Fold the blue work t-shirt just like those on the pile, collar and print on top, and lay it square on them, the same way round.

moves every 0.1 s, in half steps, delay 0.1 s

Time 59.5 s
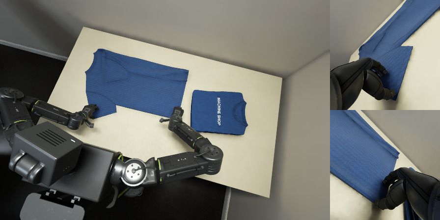C575 R527782322500600500527500596042t513512605i518567605m503567605r489568602l477569592e555690251 L400782322500600500473500404042t513488604i518434605m503433605r489432603l477431592e328704317

R500516504 L494518499
R499512502 L496512500
hold
Rt500502500i500498500m500499500r500497500l500498500 Lt500498500i500502500m500502500r500503500l500502500
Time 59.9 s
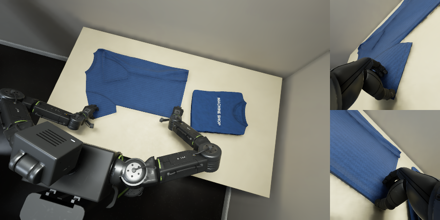C575 R527785323500600500527500596042t513512605i518567605m503566605r489568602l477569592e554692253 L399785322500600500473500404042t513488604i518434605m503433605r489432603l477431592e328705317

R500504500t500509499i500496500m500498500r500493500l500494500 L499504502t500492499i500504499r500507500l500506500
R501504503t501518497i500491499m500495499 Lt501482497i500509499m500504500
R501504503t502524494i500487498m500493499r500495500l500495500 L500504504t502475494i499513498m500506499l500505500
R501504503t502520494i499487498m500492499r500495500l500495500 L500504504t502479495i499512498m500507499r500504499l500504500
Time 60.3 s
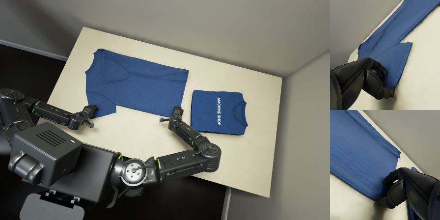C575 R527785323500600500527500596031t513520604i518564605m503564605r489562602l477564592e554692253 L399785323500600500473500404033t513482604i518437605m504436605r489438603l477436592e328705317

R501502503t501514496i499489498m500493499r500494500l500494500 L501502503t501486496i500511498m500507499r500505499l500505500
R501502503t500507498i500492498m500494499r500494500l500494500 L501502503i500509498m500506499r500507500l500506500
R501502503t500501500i500495499m500496500r500495500l500495500 L501500503t500498500i500506499m500504500r500506500l500506500
R503502504t499500501i500496500r500496500l500496500 L502500505m500503500r500505500l500505500
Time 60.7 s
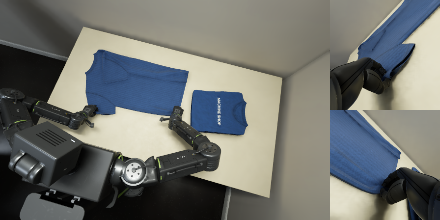C575 R527785324500600500527500596003t514537600i517552603m503554603r489555602l477557592e554692254 L399785324500600500473500404003t515462599i517448603m504445603r489445602l477443592e328705317

R503500504t499499501m500498501r500497500l500496500 L502500505t499499501m500502501r500504500l500504500
R503502504t500501500m500498500r500497500 L502500505t500498499i500505499m500502500r500503500l500503500
R503502504t500507498i500494499m500496500r500497500l500497500 L502500505t500493498i500508499m500503500
R503502504t501509497i500493498r500497500 L502502505t500491497i500508498m500503500r500502500l500502500
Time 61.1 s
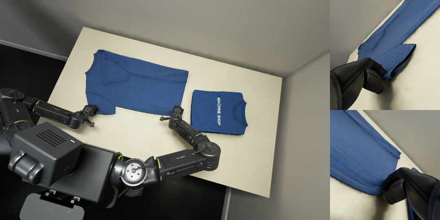C575 R528785325500600500527500596003t514535601i517550604m503552604r489551602l477552592e554692255 L399785324500600500473500404002t514463600i517450604m504448603r489449602l477448592e328705317

R502502505t501511495i500492497m500496499l500498500 L502502505t501490496i500509498m500504500r500502500
Rt501513495i500491497m500495499r500498500l500498500 L502502505t501488495i499510497m500504499r500503500l500503500
R500502504r500498500 L502502505m500504499
R500502504l500498500 L502502505t501487494i499511496m500504499r500502500l500503500
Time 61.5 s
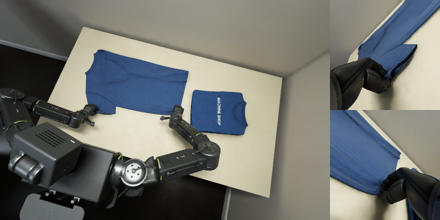C575 R528785326500600500527500596001t514536601i518549604m503550604r489548602l476550592e553692255 L400785325500600500473500404001t515464601i518451605m504451604r489452602l477450592e328704317

R502502505t501514494i499489496m500495498r500498500 L502502505t501486494r500502500
R502504505m500494498r500498500l500498500 L502502505i500512496
R502504505 L502502505m500503499
R503504504 L502504505t501485494r500501500l500501500
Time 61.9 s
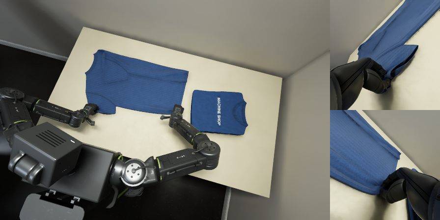C575 R528785327500600500527500596000t514536602i517550604m503549604r489546603l476548592e553692256 L400785326500600500473500404000t514463602i517450605m503452604r489454602l476453592e328704318

Ri500488496r500499500 Lt501485493i500513495r500501500
R502504501t501515493 Lm500504499r500502500l501501500
Rl501499500 Lt501485493l501501500
Rm501494498
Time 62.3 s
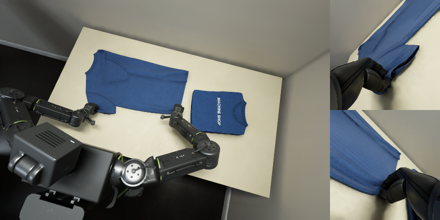C575 R528785327500600500527500596000t514536602i518549605m503549605r489545603l476547592e553692256 L400785327500600500473500404000t515463602i518450605m503453604r489456602l477454592e329704318

Rr500499499 Lt500484493i499514495l500501500
hold
Rt501516493 Lm501503499
Lr500501500l500501500
Lt501484492m500504498
Rl500499500
R501502498i499488495r500499500 L500500500
R501498498 L500488500i498515495
R500492500 L500476500m501503499
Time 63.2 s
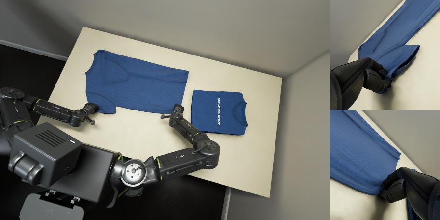C575 R528785327500600500527500596000t514536602i517549605m503549605r489544602l477545592e553692256 L400784327500600500473500404000t515463602i519451606m503455604r489457602l477456592e328704318

R500486500 L501462503i498515494r500501500l500501500e494478503
R498482499i500487495m500493497 L503452504t501483492e491472504
R500476500 L502444508i498515494m500504499e491468504
R500474500497500501500 L504440514499500502500
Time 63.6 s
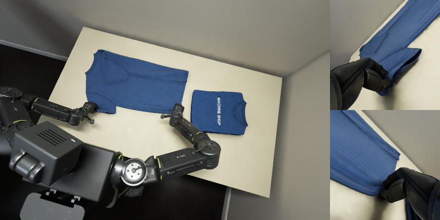C575 R528783328500600500527500596000t514536602i517549605m503549605r489543602l477545592e554691256 L400780328500600500473500404000t514463602i519451606m504455604r489458602l477456592e327701318

R501472503t501516492 L505436521497500501500m500504498
R502472505495500502500 L507432529r500501500l500501500
R501470507 L509430537497500501500i498516494
R501470510495500502500 L511428542497500501500
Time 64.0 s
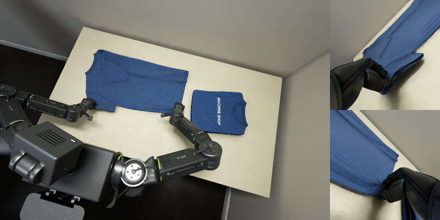C575 R528779328500600498527502596000t515536602i518549605m503548605r489543602l477545592e554689255 L401770331499600499473499404000t514462602i518451606m503455604r489458602l477457592e325696318

R503470511492500502500 L513428552496500500500t502483492
R504470514492500502500 L516428563495500502500e507452517
R505470516489500503500 L519432574495500502500e515454522
R506472519489500503500 L521438582495500502500i501517493e520452527
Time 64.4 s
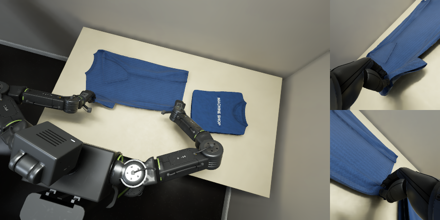C575 R529774330499600494527506596000t515536602i518549605m503548605r489543602l477545592e554686256 L403759339499600497473496404000t513462602i516450606m503455604r489459602l477457592e325689319

R506474522487500502500 L524444590495500502500m501504498e528460529
R505478523486500504500 L524452597493500501500
R505482525485500503500 L528460604493500501500m500505498
R505486525485500503500 L529472607492500502500
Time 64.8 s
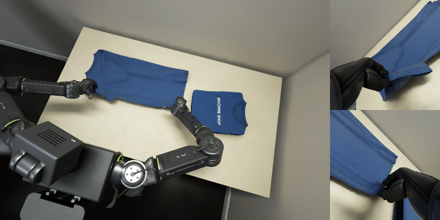C575 R530770333497599488527513595000t515536602i518549605m503548605r489543602l477545592e554683259 L407750353498600493473493404000t514462602i521451606m504455604r489459602l477457592e329682324

R505490525485500503500 L529484607492500502500
R505496523485500506500 L528498608t501483492e562494541
R507500524486500504500e484502537 L527510606495500502500e562496541
R505504523486500504500 L524520602495500502500l500501500
